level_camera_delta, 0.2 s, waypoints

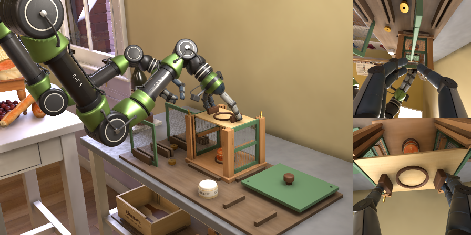R 130 480 1363, 35 90 26, -61 0 79, 119, tips 0 -68 147, 12 69 147, -12 68 148. L -24 479 1544, 47 64 -61, 79 0 61, 18, tips 0 18 145, 12 -17 146, -12 -17 147. Base. Camera 688, -2 34 94, 100 6 0

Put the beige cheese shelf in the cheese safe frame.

R499534500500500500485t500528504i500474505m500475504 L500500500500500500499i500500500m500500500 B500500500
